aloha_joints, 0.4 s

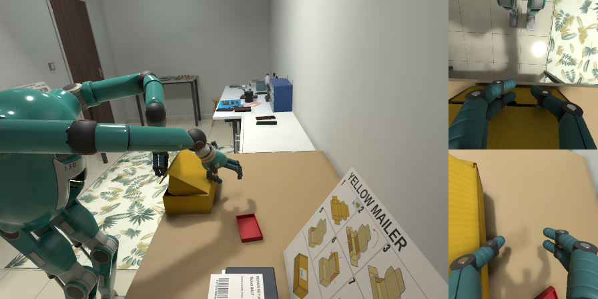R joints 103 27 -96 40 122 -42 25, 727 -11 880, 37 43 -82, 93 -10 36, 63, tips 0 -39 146, 12 40 147, -12 40 147. L joints 110 39 -90 92 101 -76 -18, 471 24 897, -4 0 -100, 2 100 0, 23, tips 0 21 146, 12 -19 147, -12 -20 146. Torso joints 449. Base. Camera 800 -854 1357, -9 91 -39, 100 7 -7
[1.914, 0.685, -1.577, 1.601, 1.758, -1.322, -0.307, 0.18, 0.000, 0.021, 0.146, 0.012, -0.019, 0.147, -0.012, -0.020, 0.146, 1.794, 0.480, -1.671, 0.705, 2.121, -0.735, 0.436, 0.50, 0.000, -0.039, 0.146, 0.012, 0.040, 0.147, -0.012, 0.040, 0.147, 0.449, 0.000, 0.000, 0.000]

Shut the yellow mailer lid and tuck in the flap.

[1.920, 0.679, -1.588, 1.571, 1.663, -1.281, -0.296, 0.19, 0.000, 0.023, 0.145, 0.012, -0.022, 0.147, -0.012, -0.021, 0.146, 1.794, 0.486, -1.679, 0.726, 2.113, -0.719, 0.449, 0.56, 0.000, -0.048, 0.145, 0.012, 0.041, 0.146, -0.012, 0.041, 0.146, 0.449, 0.000, 0.000, 0.000]
